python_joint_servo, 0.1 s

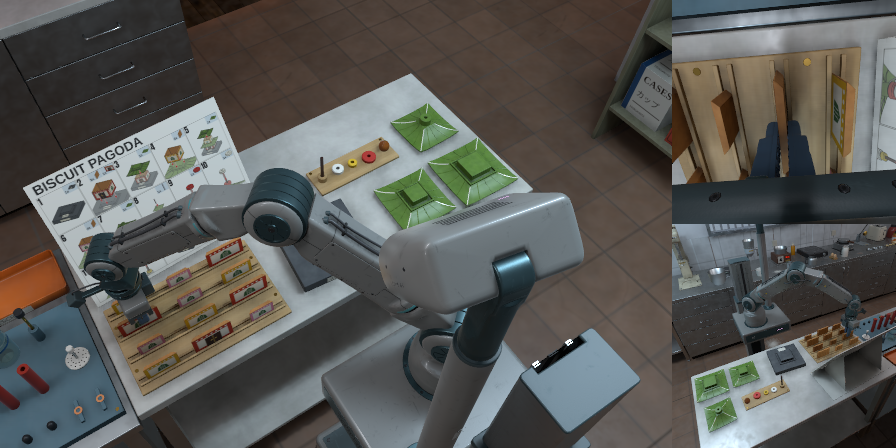R joints -39 49 16 76 -14 57 146, 473 462 45, 0 0 -100, 100 2 0, 7. Torso joints 484. Base. Camera -240 425 1195, 49 -30 -82, -53 -85 -1
arm.servo_j([-0.675, 0.855, 0.282, 1.326, -0.252, 0.994, 2.556])
arm.gripper.move(0.007)
torso.move(0.484)
base.move(0.000, 0.000, 0.000)

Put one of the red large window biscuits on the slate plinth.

arm.servo_j([-0.664, 0.820, 0.298, 1.317, -0.250, 1.039, 2.501])
arm.gripper.move(0.008)
